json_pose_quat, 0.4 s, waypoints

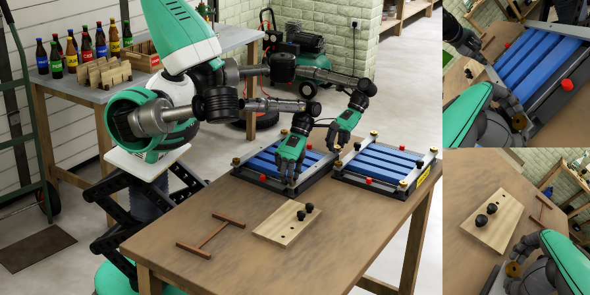R 517 -19 63, 0 0 -100, -17 -99 0, 29, tips 15 25 124, 24 69 125, 6 69 125, -10 40 64, -22 39 57. L 578 258 62, -1 0 -100, 43 90 0, 29, tips 16 -25 124, 24 -69 125, 6 -69 125, -10 -40 64, -21 -39 59. Base. Camera 995 -1469 940, -40 80 -45, 90 44 0
{"right": {"position": [0.517, -0.019, 0.063], "rotation": [0.001, -0.996, 0.085, -0.001], "gripper": 0.029, "thumb": [0.015, 0.025, 0.124], "index": [0.024, 0.069, 0.125], "middle": [0.006, 0.069, 0.125], "ring": [-0.010, 0.040, 0.064], "little": [-0.022, 0.039, 0.057]}, "left": {"position": [0.578, 0.258, 0.062], "rotation": [0.003, -0.222, -0.975, 0.001], "gripper": 0.029, "thumb": [0.016, -0.025, 0.124], "index": [0.024, -0.069, 0.125], "middle": [0.006, -0.069, 0.125], "ring": [-0.010, -0.040, 0.064], "little": [-0.021, -0.039, 0.059]}, "base": [0.000, 0.000, 0.000]}

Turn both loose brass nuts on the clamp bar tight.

{"right": {"position": [0.516, -0.019, 0.064], "rotation": [0.001, -0.986, -0.169, -0.002], "thumb": [0.014, 0.025, 0.124], "index": [0.024, 0.068, 0.125], "ring": [-0.010, 0.040, 0.066], "little": [-0.021, 0.039, 0.059]}, "left": {"position": [0.578, 0.259, 0.062], "rotation": [0.001, 0.031, -0.999, -0.004], "thumb": [0.015, -0.025, 0.124], "ring": [-0.010, -0.040, 0.065], "little": [-0.021, -0.039, 0.060]}}
